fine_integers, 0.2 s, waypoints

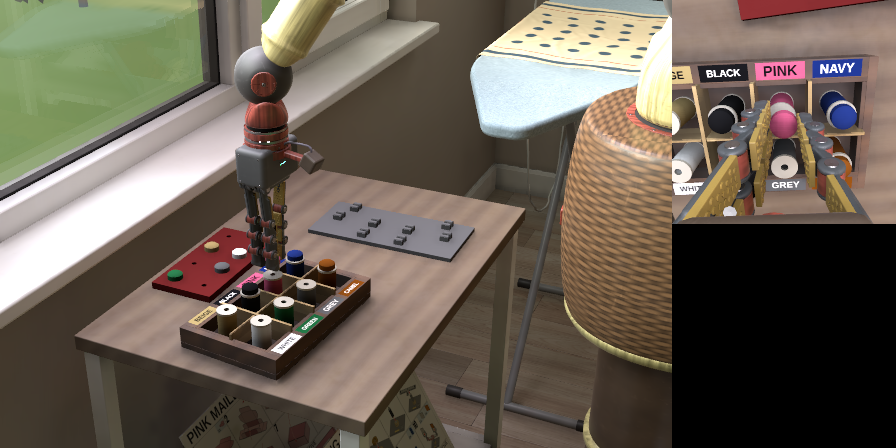R 577 306 839, 0 -1 -100, -10 -100 1, 23. Camera -85 1468 1541, 39 -81 -44, -90 -43 -1
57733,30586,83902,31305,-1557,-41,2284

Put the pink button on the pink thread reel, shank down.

57656,30743,83780,31336,-1568,-82,1601
